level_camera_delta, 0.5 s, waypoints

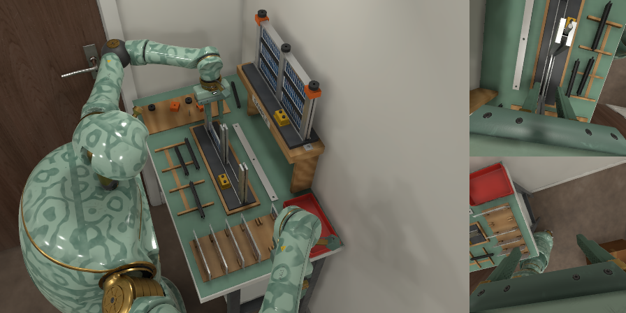R 131 992 432, 1 100 0, 32 0 -95, 110. L -59 1105 1033, 7 98 -17, -93 0 -36, 30. Base. Camera 1259, 1 79 61, 100 -1 0

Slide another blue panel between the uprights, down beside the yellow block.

R500500500499500501500 L492412465500500500500 B500500500
